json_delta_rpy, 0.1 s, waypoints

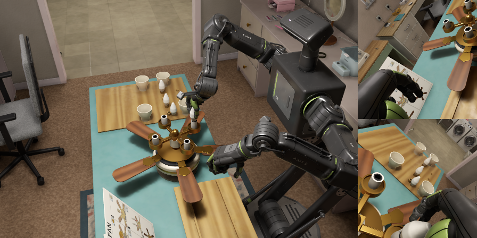R 434 -91 272, 0 0 -100, 15 -99 0, 26, tips 14 24 124, 24 65 125, 6 65 126, -10 43 56, -22 42 50. L 433 346 367, 0 -1 -100, -82 57 0, 49, tips 15 -15 124, 24 -78 125, 6 -79 126, -9 -40 66, -22 -39 60. Base. Camera 709 1088 1220, -14 -77 -63, -98 21 -4

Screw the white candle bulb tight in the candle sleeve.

{"right": {"position": {"x": -0.5, "y": -0.2, "z": 0.3}, "rotation": {"roll": -0.1, "pitch": -0.1, "yaw": -6.5}, "grip": 0.12, "thumb": {"thumb_x": 2.9, "thumb_y": 20.1, "thumb_z": -5.0}, "index": {"index_x": -2.0, "index_y": -7.9, "index_z": -2.0}, "middle": {"middle_x": 0.0, "middle_y": -8.9, "middle_z": -4.0}, "ring": {"ring_x": -0.1, "ring_y": 0.3, "ring_z": -0.1}, "little": {"little_x": 0.4, "little_y": 0.0, "little_z": -0.1}}, "left": {"position": {"x": 0.0, "y": -0.3, "z": 0.2}, "rotation": {"roll": -0.1, "pitch": -0.1, "yaw": 0.1}, "thumb": {"thumb_x": -0.2, "thumb_y": 0.7, "thumb_z": 0.1}, "index": {"index_x": 0.0, "index_y": 0.2, "index_z": 0.0}, "middle": {"middle_x": 0.0, "middle_y": -0.6, "middle_z": 0.0}, "ring": {"ring_x": 0.0, "ring_y": 0.0, "ring_z": 0.1}, "little": {"little_x": 0.5, "little_y": 0.7, "little_z": -1.4}}, "base": {"forward": 0.1, "left": 0.4, "turn_left": 0.0}}
